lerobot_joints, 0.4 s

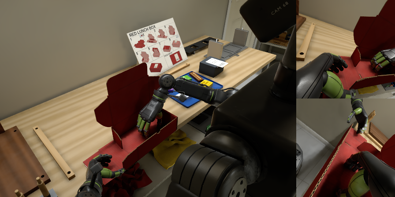R joints 40 20 -40 89 70 -84 -50, 451 -38 817, -2 1 -100, -4 100 1, 60, tips 14 9 124, 21 84 126, 4 84 125, -13 84 122, -28 87 109. L joints -15 40 3 114 87 -43 18, 395 198 848, 4 -87 -49, -100 -5 0, 60, tips 15 -10 124, 21 -84 125, 4 -84 125, -13 -85 122, -28 -87 109. Torso joints 403. Base. Camera -58 435 1482, 61 -54 -58, -68 -73 -3
{"right_j1.pos": 39.6, "right_j2.pos": 19.7, "right_j3.pos": -40.3, "right_j4.pos": 88.6, "right_j5.pos": 69.8, "right_j6.pos": -84.2, "right_j7.pos": -49.6, "right_grip.pos": 63, "right_thumb_x.pos": 14.3, "right_thumb_y.pos": 9.0, "right_thumb_z.pos": 123.8, "right_index_x.pos": 20.5, "right_index_y.pos": 84.2, "right_index_z.pos": 125.5, "right_middle_x.pos": 4.0, "right_middle_y.pos": 84.3, "right_middle_z.pos": 125.0, "right_ring_x.pos": -12.6, "right_ring_y.pos": 84.2, "right_ring_z.pos": 122.0, "right_little_x.pos": -27.5, "right_little_y.pos": 87.1, "right_little_z.pos": 109.4, "left_j1.pos": -15.4, "left_j2.pos": 39.9, "left_j3.pos": 2.8, "left_j4.pos": 114.1, "left_j5.pos": 86.6, "left_j6.pos": -43.0, "left_j7.pos": 18.2, "left_grip.pos": 62, "left_thumb_x.pos": 15.4, "left_thumb_y.pos": -9.5, "left_thumb_z.pos": 123.9, "left_index_x.pos": 21.4, "left_index_y.pos": -84.2, "left_index_z.pos": 125.4, "left_middle_x.pos": 3.9, "left_middle_y.pos": -84.3, "left_middle_z.pos": 125.3, "left_ring_x.pos": -12.7, "left_ring_y.pos": -84.9, "left_ring_z.pos": 121.8, "left_little_x.pos": -27.7, "left_little_y.pos": -87.0, "left_little_z.pos": 109.1, "t1.pos": 402.7, "forward.pos": 0.0, "left.pos": 0.0, "turn_left.pos": 0.0}

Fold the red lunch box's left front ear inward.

{"right_j1.pos": 39.1, "right_j2.pos": 19.7, "right_j3.pos": -40.6, "right_j4.pos": 87.8, "right_j5.pos": 69.5, "right_j6.pos": -83.8, "right_j7.pos": -50.2, "right_grip.pos": 64, "right_thumb_x.pos": 15.3, "right_thumb_y.pos": 9.0, "right_thumb_z.pos": 124.7, "right_index_x.pos": 21.1, "right_index_y.pos": 84.2, "right_index_z.pos": 125.6, "right_middle_x.pos": 3.7, "right_middle_y.pos": 87.2, "right_middle_z.pos": 126.2, "right_ring_x.pos": -12.6, "right_ring_y.pos": 84.3, "right_ring_z.pos": 122.0, "right_little_x.pos": -27.5, "right_little_y.pos": 87.1, "right_little_z.pos": 109.4, "left_j1.pos": -32.4, "left_j2.pos": 38.3, "left_j3.pos": 8.8, "left_j4.pos": 126.1, "left_j5.pos": 85.2, "left_j6.pos": -39.4, "left_j7.pos": 16.2, "left_grip.pos": 63, "left_thumb_x.pos": 15.3, "left_thumb_y.pos": -9.9, "left_thumb_z.pos": 124.7, "left_index_x.pos": 21.4, "left_index_y.pos": -84.4, "left_index_z.pos": 125.5, "left_middle_x.pos": 3.9, "left_middle_y.pos": -84.1, "left_middle_z.pos": 125.1, "left_ring_x.pos": -12.8, "left_ring_y.pos": -84.8, "left_ring_z.pos": 121.8, "left_little_x.pos": -27.6, "left_little_y.pos": -87.0, "left_little_z.pos": 109.1, "t1.pos": 402.5, "forward.pos": -0.1, "left.pos": 0.1, "turn_left.pos": 0.0}
